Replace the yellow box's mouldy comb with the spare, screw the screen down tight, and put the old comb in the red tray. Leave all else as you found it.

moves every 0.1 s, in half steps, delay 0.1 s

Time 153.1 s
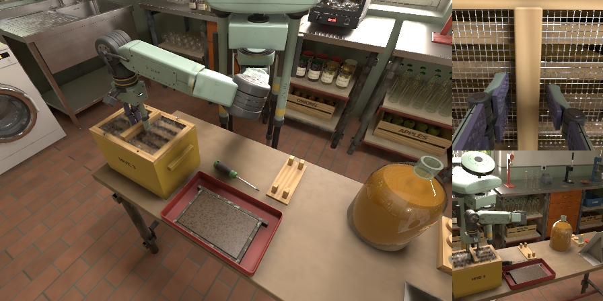C546 R427621398500600500585500447044e511581372

hold
hold
R500488500
R500474500
R500462500
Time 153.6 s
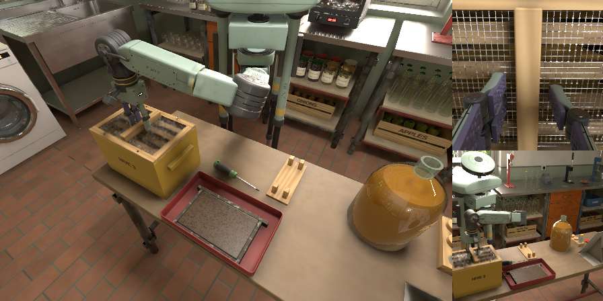C546 R427620398500600500585500447044e511581372

R502458500500498500500
R510470497500492500500
R524486494500484500525
R544488491500472500500
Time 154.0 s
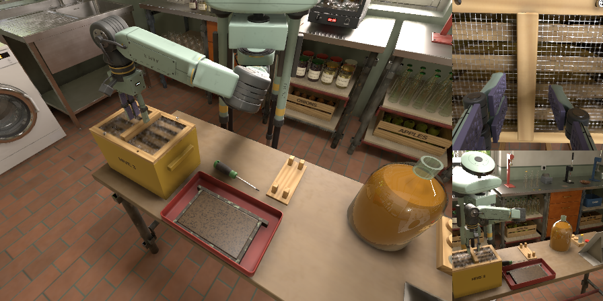C546 R428612397500600500586500450044e511576373

R563484488500460500500e564488498
R581484485500448498500e582488501
R591486484500440498500
R597490482500438500500
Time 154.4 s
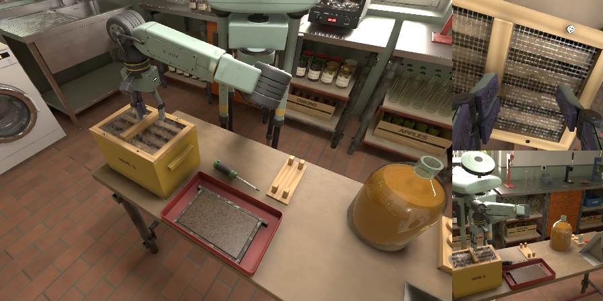C546 R439609395500600500596500472060e525574373

R597496482500438500500
R595508482502438498500
R591522484502438498500e598502530
R585538484500436498500e594510532
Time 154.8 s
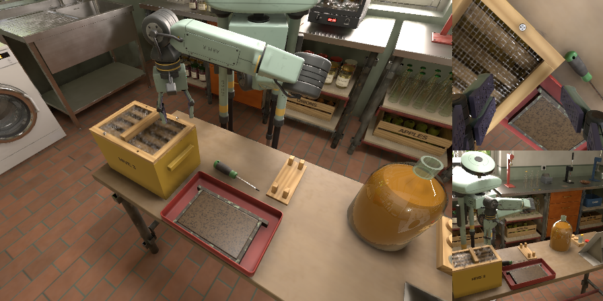C546 R460608392499600500598501519069e549571378

R579550485500438498500e586514534
R577562485502444498500
R575568485502452500500
R573570485500464500500
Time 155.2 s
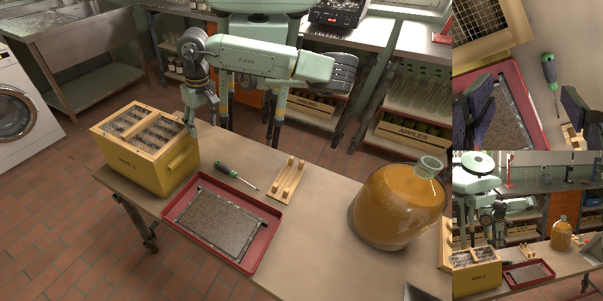C546 R480619388500600500576500565069e569574386

R569566487500480500500
R563560488500490498500
R555550488
R538534494
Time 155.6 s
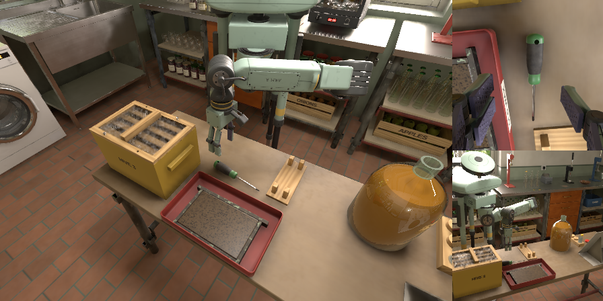C546 R496634385500600500562500579069e585582395

R526522496e523528513
R512510497e510518503
Re502504500
hold
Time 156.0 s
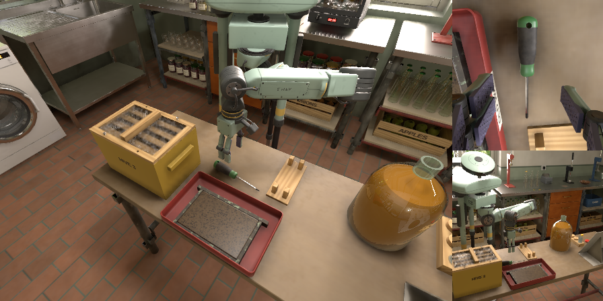C546 R502639384500600500562500579069e591588398

hold
R496510504
R491524509500500500481
R483546513
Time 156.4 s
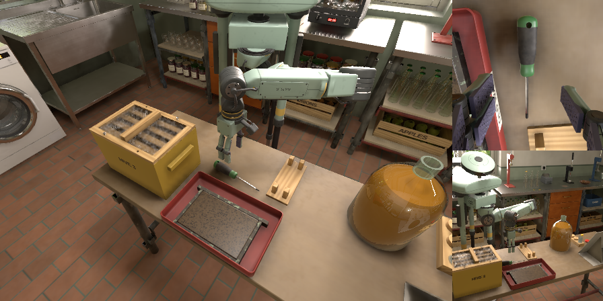C546 R502640384500600500562500579069e590588398

R479562515
R477572518
R479574517500502502500
R485568513
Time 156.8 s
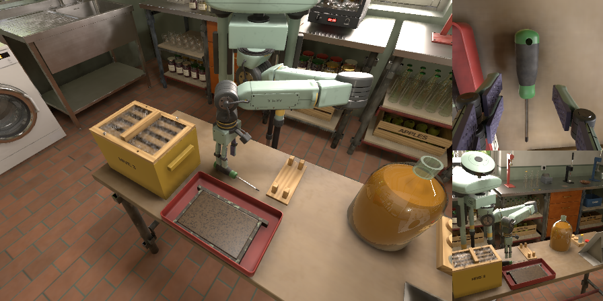C546 R497653387501600500562499579050e587591394

R492556507
R498544502
R500532500
R500518500
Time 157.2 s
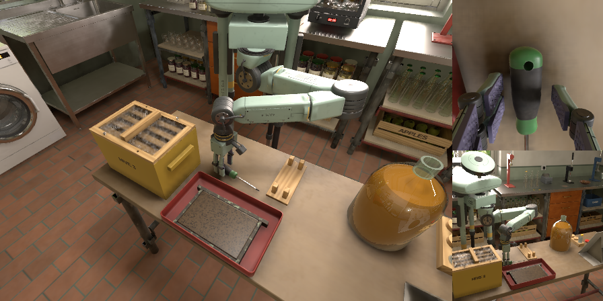C546 R495666389500600500562500578050e585596391

R500508500
R500504500
hold
hold
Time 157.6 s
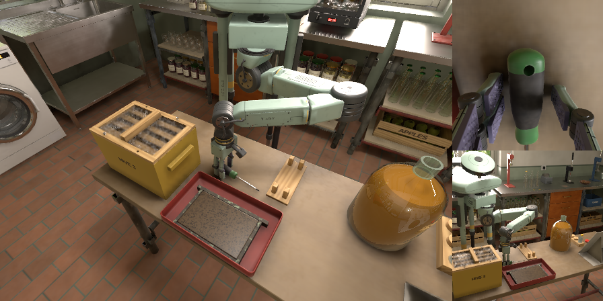C546 R495669389500600500562500578051e585598390

R500500500500500500464
hold
hold
hold
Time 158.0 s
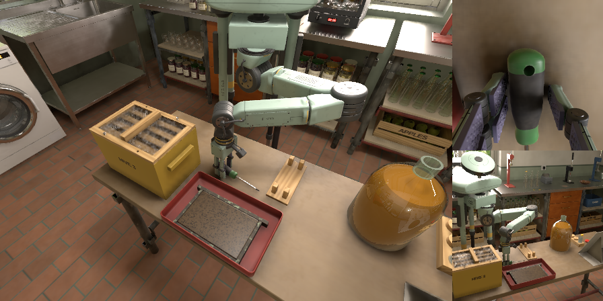C546 R495669389500600500562500578039e585598390

hold
hold
hold
hold
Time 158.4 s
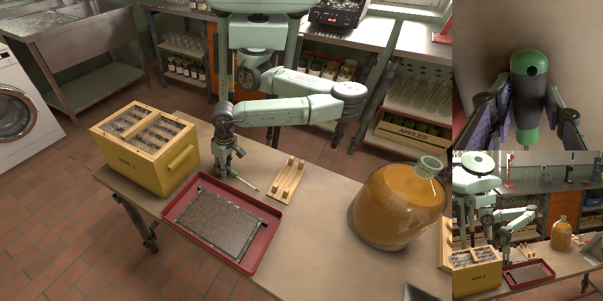C546 R495669389500600500562500578032e585598390

hold
hold
R500494500
R500486500e498502500
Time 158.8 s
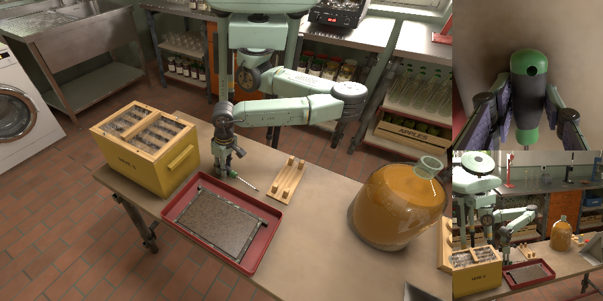C546 R495669389500600500562500578032e585598390

R500476500
R500468500
R500466494498508500500
R499466488496522500500
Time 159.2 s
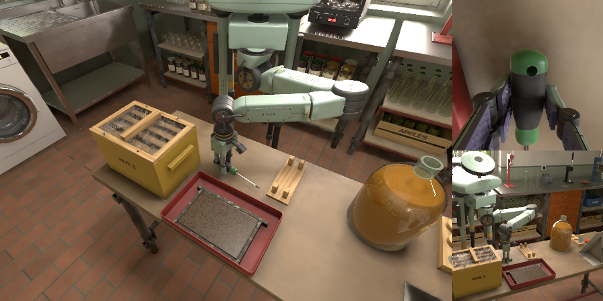C546 R495663389500600500563500578032e586597391

R496452476494540502500
R494432462492556503500
R487424449490568501500
R480422433486578501500
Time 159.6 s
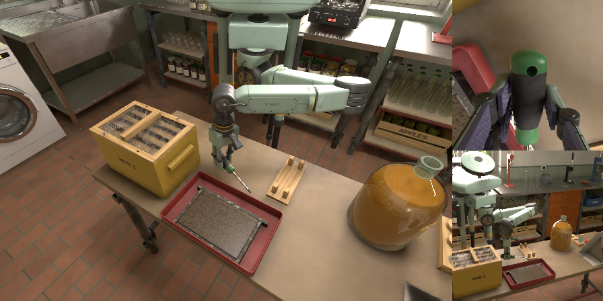C546 R494651382497600495586505551032e586593392

R469432420484582499500e474502476
R462442410484584499500
R456448403482584497500
R455448401480582495500
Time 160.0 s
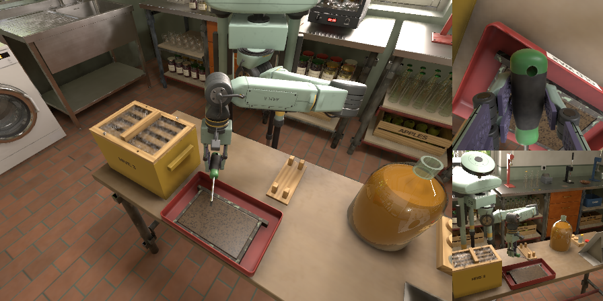C546 R487636364492599488599507490032e581593387

R451448401478584493500
R450452405475582492500
R440458414475582490500
R427462425473582488500
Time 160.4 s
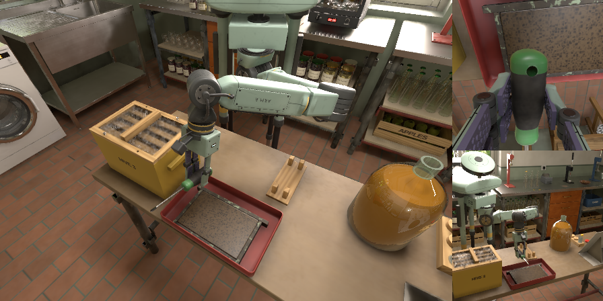C546 R476625343487597480574496433032e569591380

R412470440473580488500
R398476449473580486500
R391480451471580484500
R391480455469578482500
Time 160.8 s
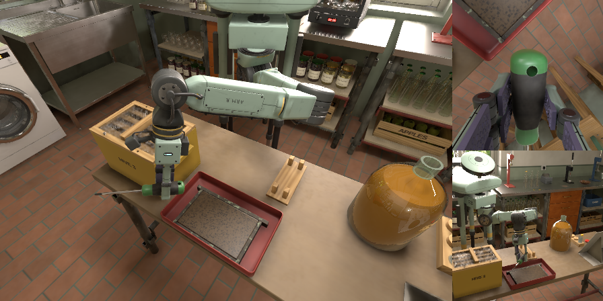C546 R459619331483595473527478406032e552587373

R389480459469580480500
R392480467469576480500
R393482487466576478500
R397484513466576476500
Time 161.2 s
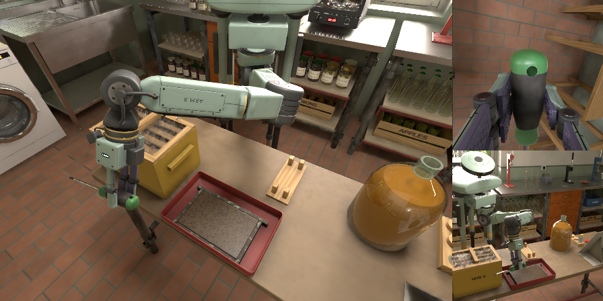C546 R433614321478590463460457419032e532584370

R402486541466574474500
R406488560466574472500
R407488574464574470500
R409488576464572468500e439484514
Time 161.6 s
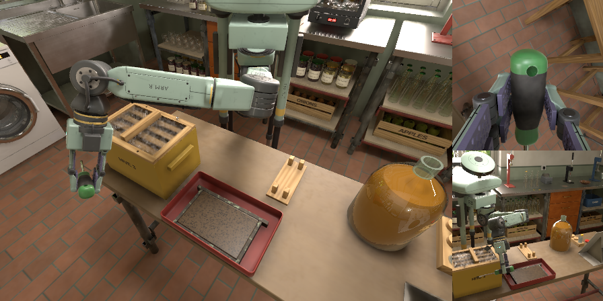C546 R411611331473585455417456467032e517580371

R411488576464570468500
R413490576466566466500e429494519
R419490576466562466500e429506519
R429490571468556470500e437498522
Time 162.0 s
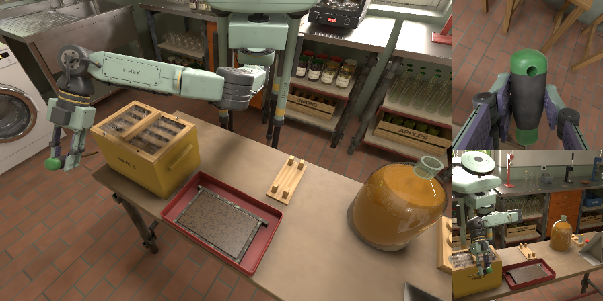C546 R392609348468579448405479525032e502577375

R452490563476542476500e457502517
R478490556489528483500e469506510
R499488544501514488500e484504505
R512484537511506489500
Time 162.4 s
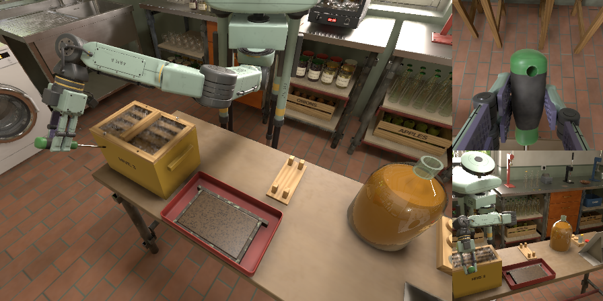C546 R383607361466577446415500553032e491578379

R520480533521500487500
R520476535527498484500
R518476533527500484500
R520480531527500482500
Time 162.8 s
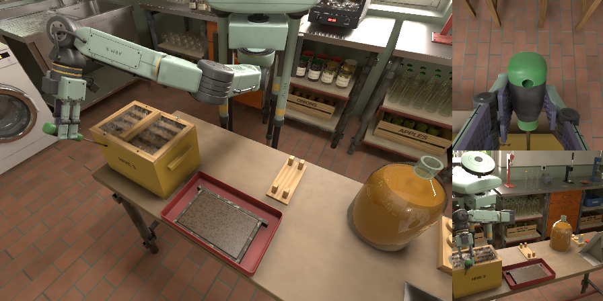C546 R386602368473586457415500553031e489576381

R522480533527500482500
R520482535527500482500e481484519
R520486533527500482500
R520488533527500484500
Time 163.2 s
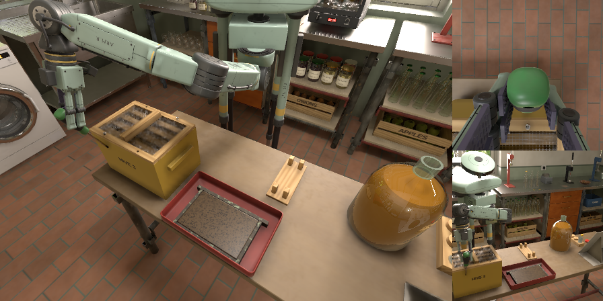C546 R391598375484595474415500553031e485573384

R522490535527500484500
R520490535525500484500
R518488529521500487500
R516482523519498489500
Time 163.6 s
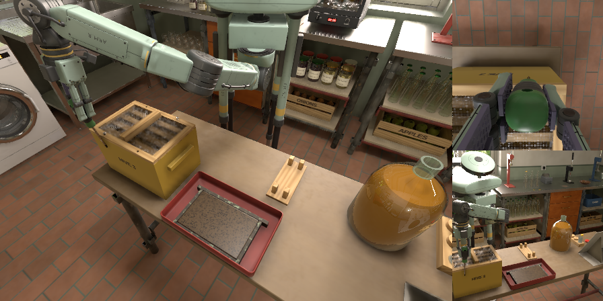C546 R395596382495600492415500553031e481572386

R511470515513494491500
R507460510508486495500
R504454506504468500500e496466524
R504452500502448502500e502460524
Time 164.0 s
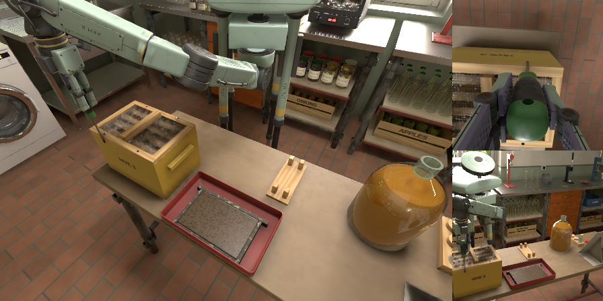C546 R397589385499600499411499546031e478570390

R504454500500426502500
R502464500498410504500
R500478500500400504500
R502488500502396502500
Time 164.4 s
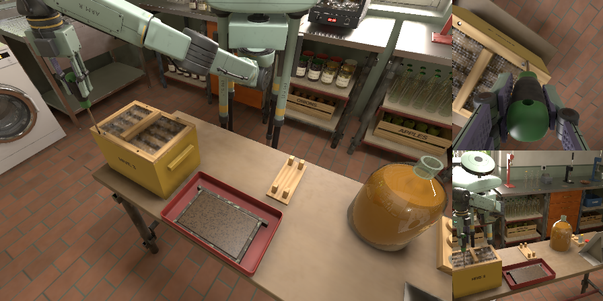C546 R398580385497600498401497489031e479562394

R500496504502392502500
R500498506502390502500
R500498504502392504500
R500500504504392504500
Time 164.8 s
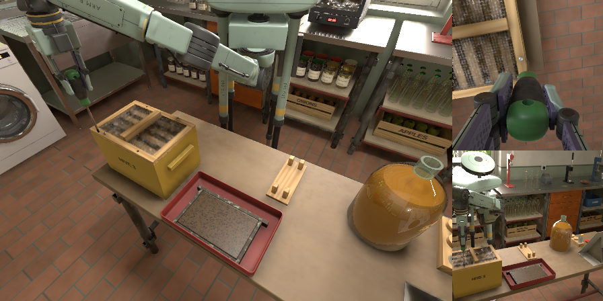C546 R398579386497600498441496419031e480560396

R500500504504390502500
R500498504504390502500e498498504
R498498506504390502500
R500500504504392502500e498502500
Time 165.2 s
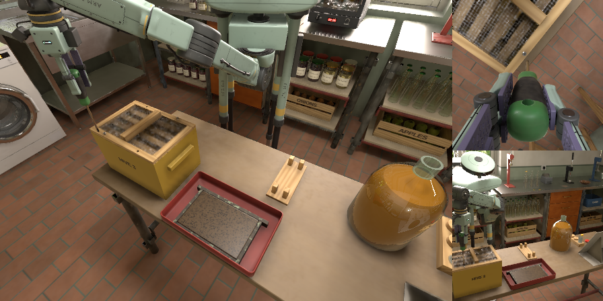C546 R398579387497600498510498401031e481558396

R500498504502390502500
R500500504502390502500e500502498
R500500506504390504500
R500500504504392504500e500502496
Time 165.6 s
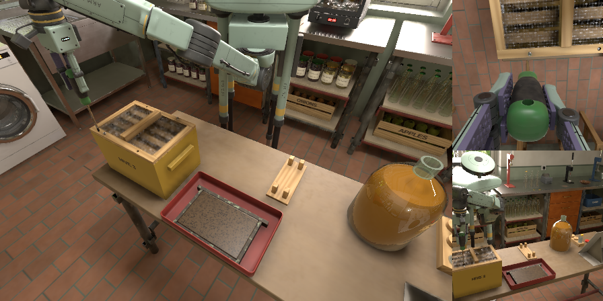C546 R398579388497600498586502450031e480558397

R500498504504392502500
R498500506504392502500e496500502
R498498506502390502500
R500500504502394502500e498502500
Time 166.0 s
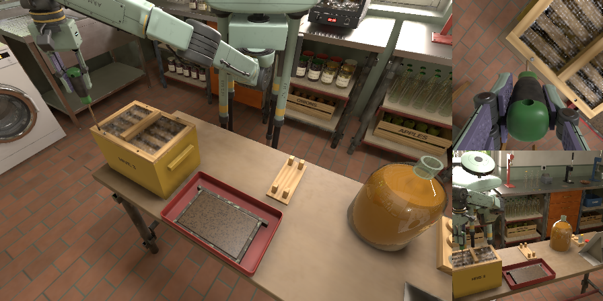C546 R398579389497600498595504530031e481558396

R500498504504400502500
R500500502504414502500e500502498
R500498502502440502500
R500500502500462500500
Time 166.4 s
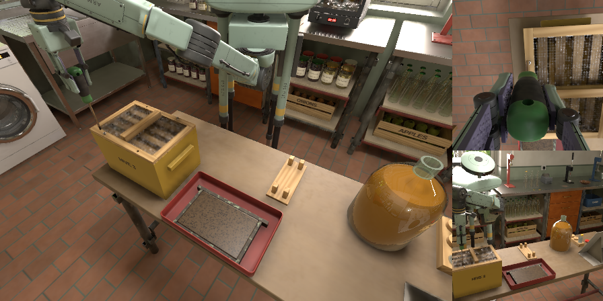C546 R398579390497600498554504584031e480558397

R500500502500480500500
hold
hold
R501500492504488498500
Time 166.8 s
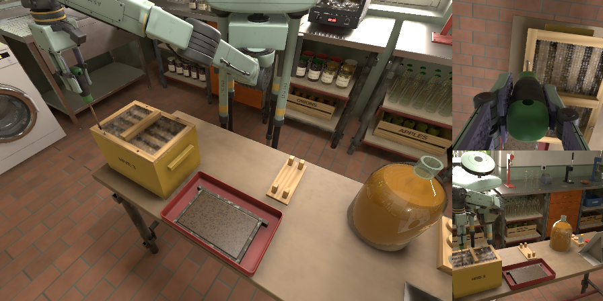C546 R398579390497600497543504590031e480558397

R501502486506476496500
R503506490504478496500
R504506496502484500500
R502506498500490500500
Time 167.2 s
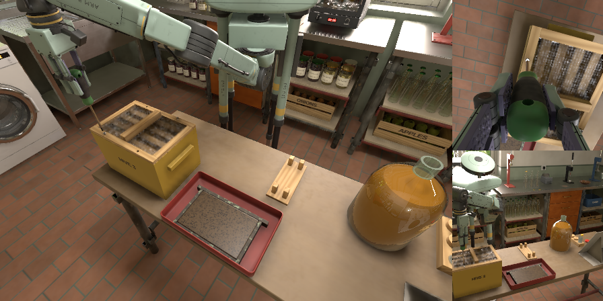C546 R398580388500600500529500596031e479558397

R502508498
R500512500
R500512500500508500500
R500508502500546502500
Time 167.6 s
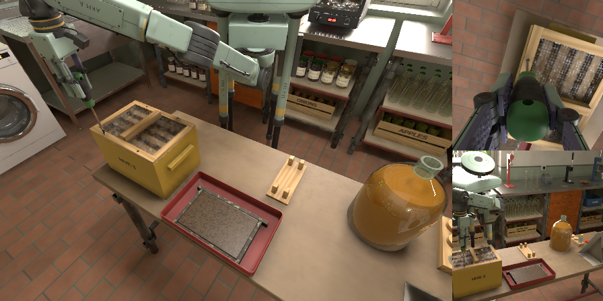C546 R398582388500600500527500596031e480559396

R500506502500588500500
R500506500500606500500
R500506500500610500500
R502506500500612500500
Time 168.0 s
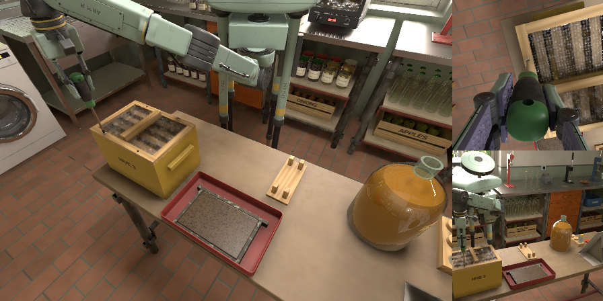C546 R399582388500600500572500569031e480560395

R500506500500610500500
R500506500500608500500
R502506500500608500500e500500498
R502506498500610498500
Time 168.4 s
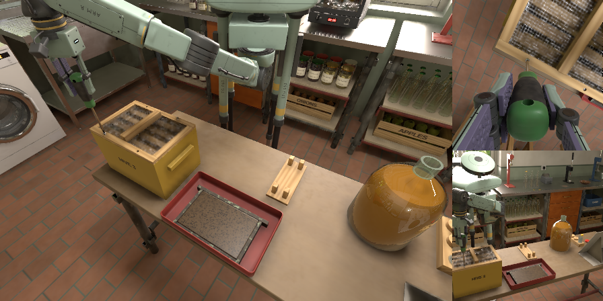C546 R399582388500600500599500483031e479562394

R502506498502610498500e500500500
R500506498500608498500
R500506498500608498500e500500502
R500506498500608498500
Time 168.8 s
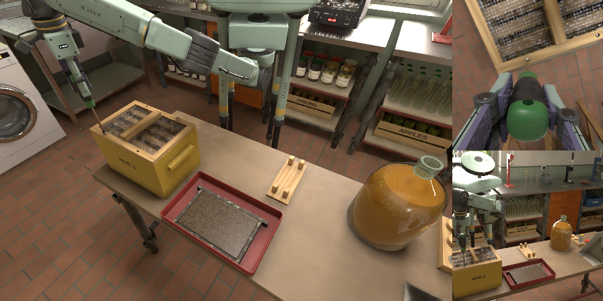C546 R399582388500600500554500416031e480562394

R502506498500610498500e502502498
R500506496500610498500
R500506496500610498500e500502500
R500506496500610498500
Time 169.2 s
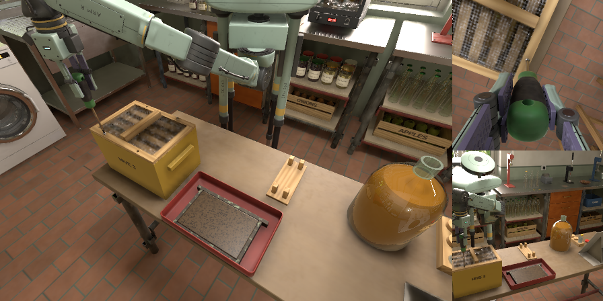C546 R399582388500600500475500403031e480562394

R500506498500610498500e500502500
R498506498500612498500
R498506498498612498500e500502500
R498506498498612500500
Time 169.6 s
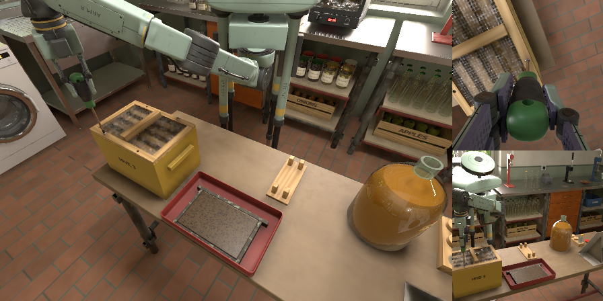C546 R399582388500600500411500454031e479562394

R498506498500608500500e500502498
R498506498500608498500
R498506500498610500500e500500498
R498506500498610500500
